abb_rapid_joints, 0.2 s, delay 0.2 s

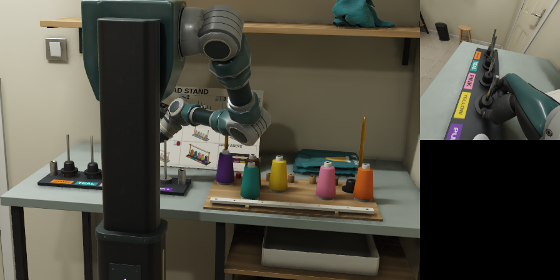R joints 39 12 -59 74 75 -66 -27, 443 128 54, -38 8 -92, 26 97 -2, 17, tips 16 23 124, 15 66 125, 7 45 63, -10 43 56, -22 41 51. Torso joints 833. Base. Camera -1193 -333 602, 96 14 -26, 15 -99 2
MoveAbsJ [39.0,12.3,-59.0,73.9,74.9,-65.9,-27.3], vmax, fine, tool0;
g_MoveTo 17.4;
Set_thumb [15.7,22.8,124.4];
Set_index [15.3,65.6,125.3];
Set_middle [6.7,44.8,62.8];
Set_ring [-10.0,43.2,55.5];
Set_little [-21.8,41.4,50.8];
Set_torso [832.5];
Set_base [0.0,0.0,0.0];

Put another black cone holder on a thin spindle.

MoveAbsJ [39.0,12.3,-59.0,73.9,74.8,-65.8,-27.3], vmax, fine, tool0;
g_MoveTo 18.7;
Set_thumb [15.7,21.3,124.4];
Set_index [15.3,66.7,125.2];
Set_ring [-10.2,43.5,55.3];
Set_little [-21.4,41.4,50.8];
Set_base [0.0,0.1,0.0];
